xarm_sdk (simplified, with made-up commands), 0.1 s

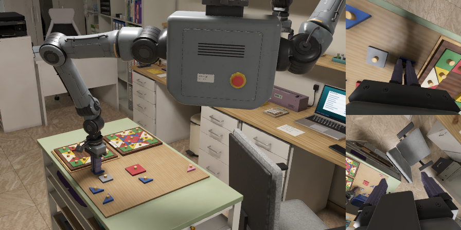R 496 -219 531, 0 0 -100, 0 -100 0, 94. L 159 508 32, 0 0 -100, 57 82 0, 11. Base. Camera -1138 -34 866, 91 15 -39, 17 -99 2
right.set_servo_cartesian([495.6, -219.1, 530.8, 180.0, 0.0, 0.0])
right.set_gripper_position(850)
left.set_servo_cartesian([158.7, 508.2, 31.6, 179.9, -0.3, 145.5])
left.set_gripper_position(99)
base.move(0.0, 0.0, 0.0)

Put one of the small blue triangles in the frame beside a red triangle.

left.set_servo_cartesian([158.7, 508.2, 41.6, 179.9, -0.3, 145.5])
left.set_gripper_position(0)
base.move(-0.1, 0.0, 0.0)
